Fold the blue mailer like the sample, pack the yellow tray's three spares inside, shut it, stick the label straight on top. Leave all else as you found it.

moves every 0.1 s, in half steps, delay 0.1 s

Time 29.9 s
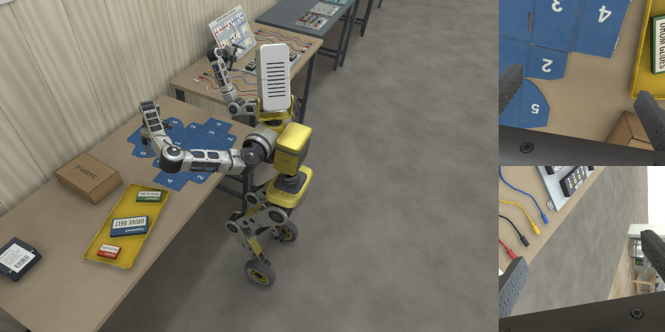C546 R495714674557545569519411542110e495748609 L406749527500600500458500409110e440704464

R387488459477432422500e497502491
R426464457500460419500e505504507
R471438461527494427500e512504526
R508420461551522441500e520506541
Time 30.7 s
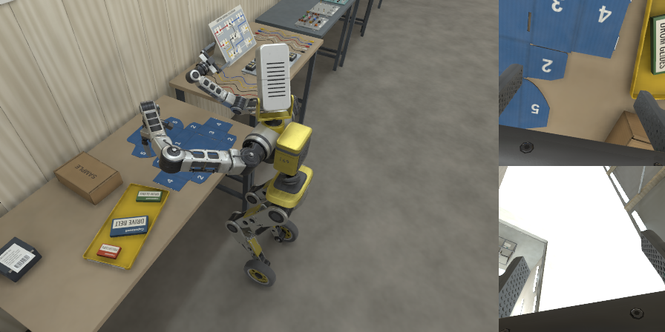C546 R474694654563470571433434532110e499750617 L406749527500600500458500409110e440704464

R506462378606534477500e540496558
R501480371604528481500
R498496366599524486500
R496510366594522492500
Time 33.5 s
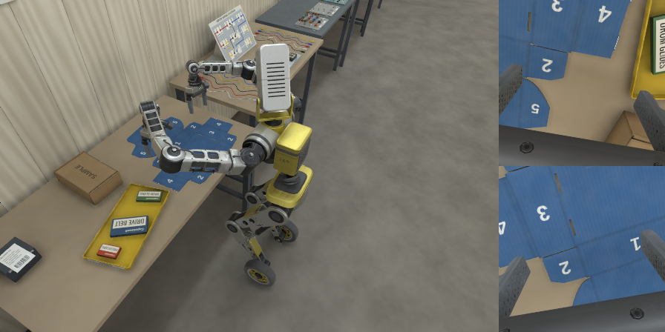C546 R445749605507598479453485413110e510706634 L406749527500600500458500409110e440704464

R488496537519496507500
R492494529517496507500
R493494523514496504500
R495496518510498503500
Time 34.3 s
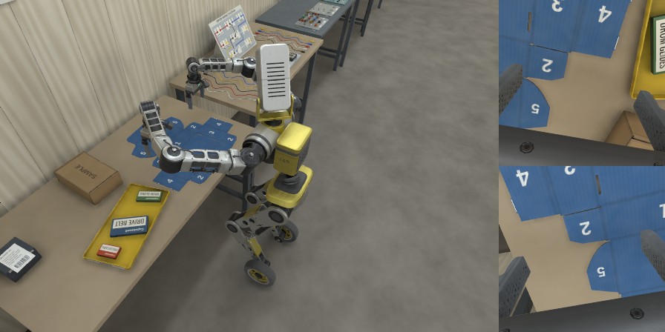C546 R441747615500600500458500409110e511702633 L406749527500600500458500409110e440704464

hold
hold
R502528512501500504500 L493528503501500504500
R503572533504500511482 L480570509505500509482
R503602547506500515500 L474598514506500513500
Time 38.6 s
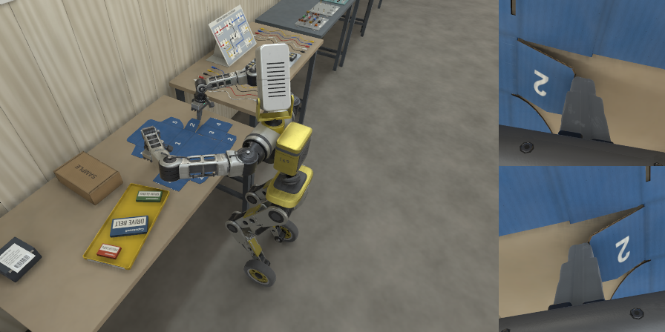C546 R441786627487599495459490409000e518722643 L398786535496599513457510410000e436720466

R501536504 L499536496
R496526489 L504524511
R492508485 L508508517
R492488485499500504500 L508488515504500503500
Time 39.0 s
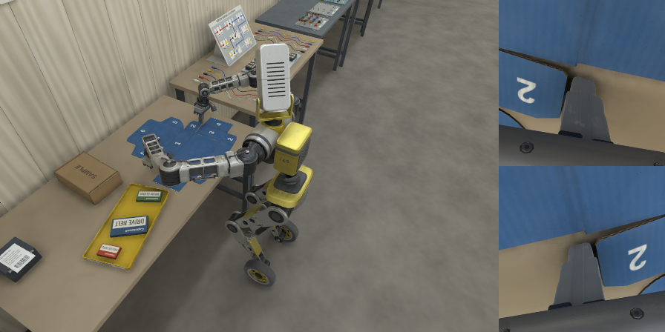C546 R441793629485599495459489409000e520725645 L397793534494599514457510410000e436723465

R494476487497500506500 L506476513508500503500
R493464481494498511500 L509464520514502502500
R488458474492496513500e511482506 L512458526516502502500
R483456463486496514500e508484503 L517456537518504499500e504488488
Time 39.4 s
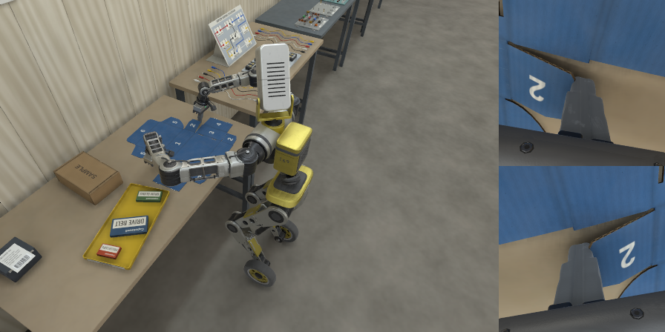C546 R440788627480598494460487409000e521724645 L398788536492598519457513411000e437722463

R477456450480494513500 L523456548523506493500e500488500
R474468442474494514500 L528468559528508488500e500498500
R472480441472494514500 L528480559530506486500
R474492444470492514500 L526492558530506486500
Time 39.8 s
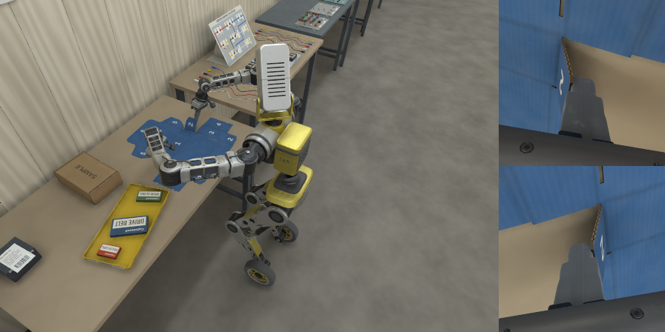C546 R436780618471594480465470411000e522722646 L402779545496594535455529416000e437721462

R474504446468492513500 L526504556530508486500
R474514446470494514500 L524514556530508486500
R474522446472494514500 L524522554528506486500
R477528448480496509500 L525528550520504491500
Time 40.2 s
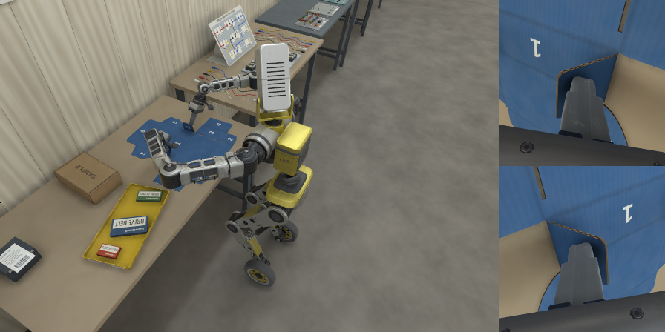C546 R430780606464583458473448419000e520729645 L408780557508583555455552427000e436727464

R480534455491498505500 L522534544511502496500
R487538468 L516538531504500499500
R493540481 L510540518
R497526491 L505526509
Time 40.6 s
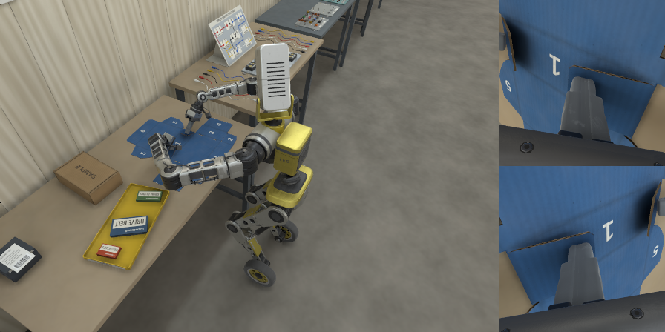C546 R426787596461577450478440424000e517736642 L412787567513577562456561434000e436733468

hold
hold
hold
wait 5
R502500502 L500500498498500500500
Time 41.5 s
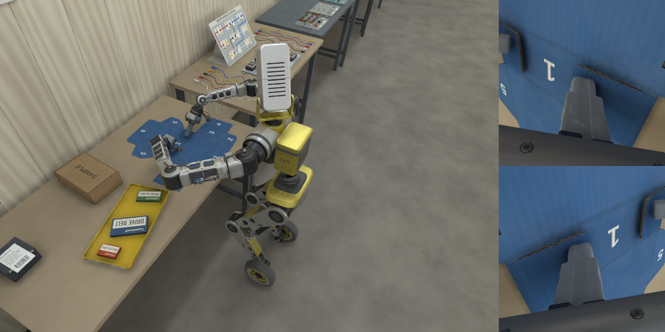C546 R426789595460577450478440423000e516738641 L413789567512577562456561434000e436734469

R515464524505502493500 L492464473490498501500
R533424549510504485500 L482424443482498499500e502444472
R554408559517504480500 L490410420474498500500
R573424555522502473500 L505426410466498499500
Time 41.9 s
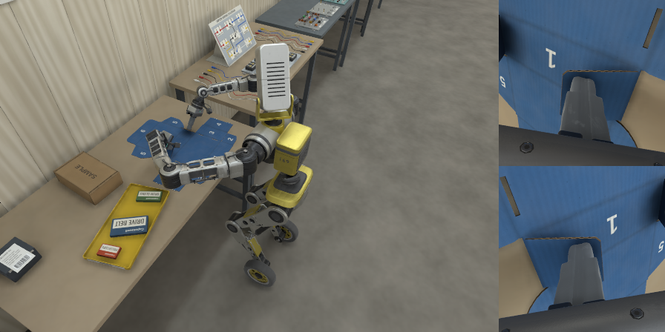C546 R430779602465582455472445421000e519732644 L411779560512582555457554428000e436729466

R592446550527502466500e530428517 L521444398456496499500
R609464542530502462500 L537462390450496499500
R618494526528502464500 L556494395454498497500
R618524507523500467500 L571524405462502496500
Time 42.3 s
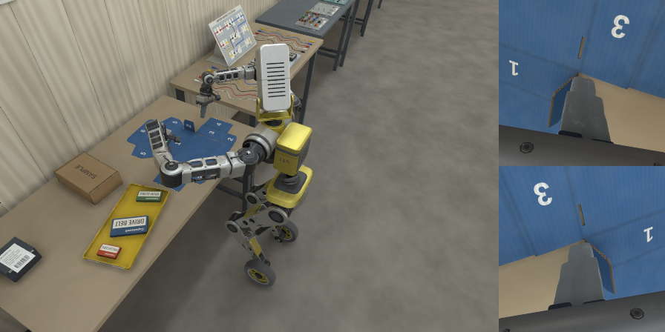C546 R451768612486595474461470413000e526718648 L416768538511596527459529413000e439717458

R618542497517498470500 L578542411466502495500e521496457
R618548493514498472500 L582546413467502493500
R619550489514498472500 L583548415469502493500
R609546490514496474500 L578546423471502492500
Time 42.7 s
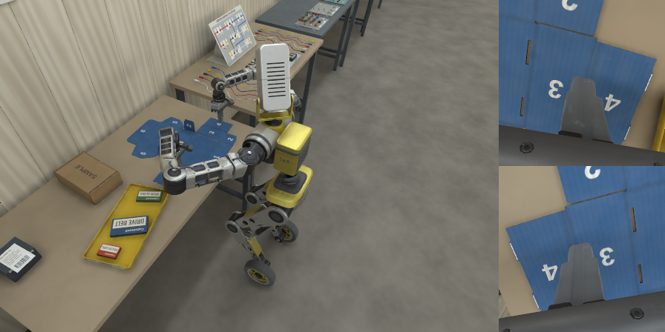C546 R476777611507599486457490410000e535716652 L433777519515599503459509409000e443717449

R568528494509498483500 L549528453482502495500
R524510500 L516510484
hold
hold
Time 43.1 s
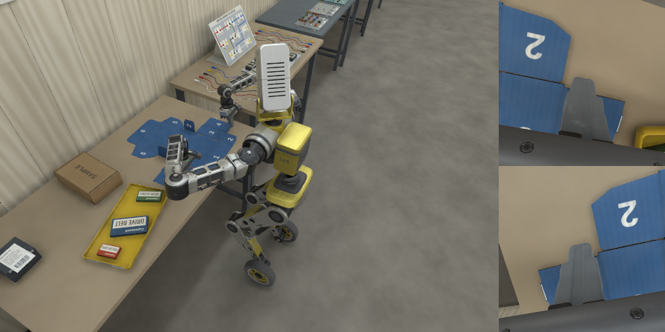C546 R488782610517598491458499409000e539718653 L442782510517598492458500409000e445719444

R498536498505500509500e500504500 L502536502503500509500
R496566497510498518500 L506566503508500517500
R498558498506498515500 L506558501508500513500
R500534498 L502534502
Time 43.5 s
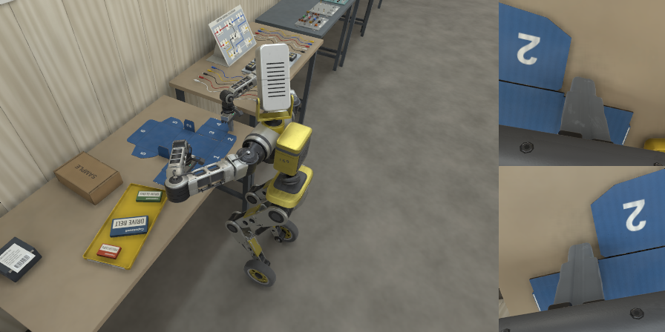C546 R488791610510599496458500409000e539719653 L443791511510599495458500409000e446721443

R497516493 L503514509
R494504487 L504504513
R490504482500500500500 L508504517500500500500
R491504480 L507504519
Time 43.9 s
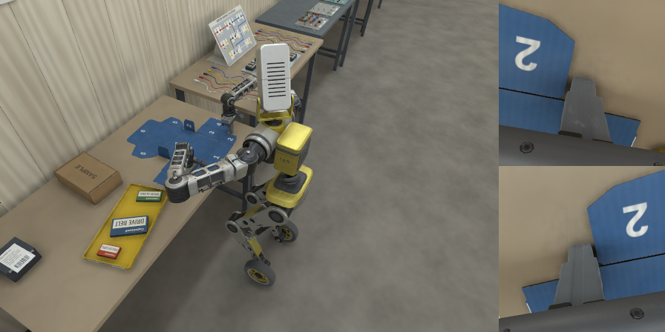C546 R488793608508600497458500409000e539721653 L443793512508600496458499409000e446723444

L506504515
hold
R495498491 L504498511
R495492491 L504492511
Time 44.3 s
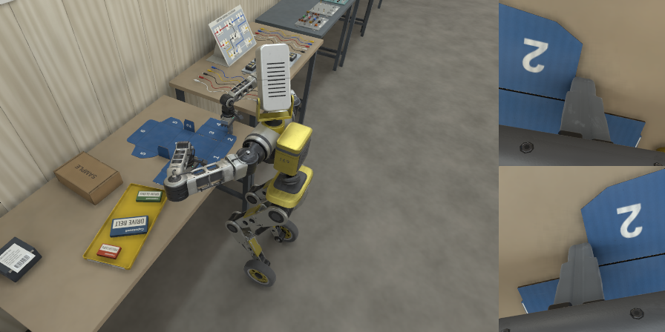C546 R487793607508600498458501409000e537721653 L443793513507600495459498409000e444722445

R496486489493500503500 L504484511507502497500
R496478487491500505500 L506478511510500498500e507488491
R494474487489500504500 L506476513513500496500
R494474487487500504500 L506474513513500494500
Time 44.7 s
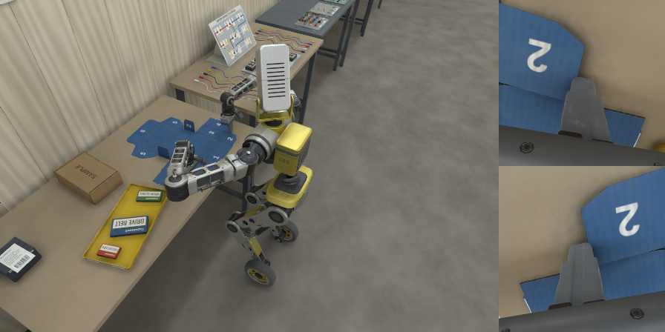C546 R487790607507600495458499409000e538721653 L444790513508600497459501409000e445721445

R494472483485500506500e516490504 L506472517513498494500
R492474483487500506500e512492504 L508476517511498494500
R494486485491500505500e504496501 L506486513509500495500
hold
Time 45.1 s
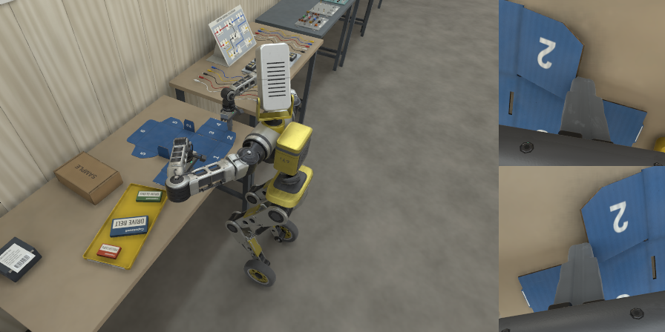C546 R486785606504599489457492410000e541719654 L445785515512599503459508409000e447719442

R497500491 L503500507
hold
hold
R506516511494498497500 L494516487501498496500
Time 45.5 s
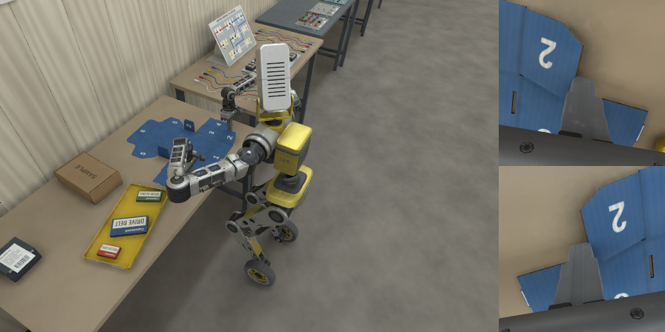C546 R486784605504599488457491410000e541719654 L445784515512599505459509409000e447719442

R514530528493498493500 L486530470499498494500
R511538524497500495500 L489538476499500494500
R501536504 L499536496
R496524489 L504524513
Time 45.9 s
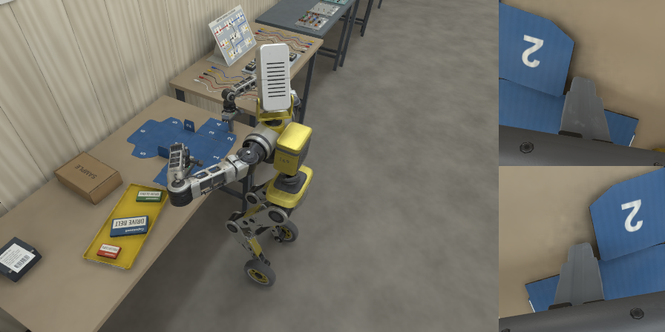C546 R488791609507599485457489410000e544722655 L443791511516599504460510409000e449722439

R492506483 L508506517
R492490485496500499500 L508490515502500498500
R494476487492500499500 L506476513505500495500
R492466483488502498500 L510466518506498489500
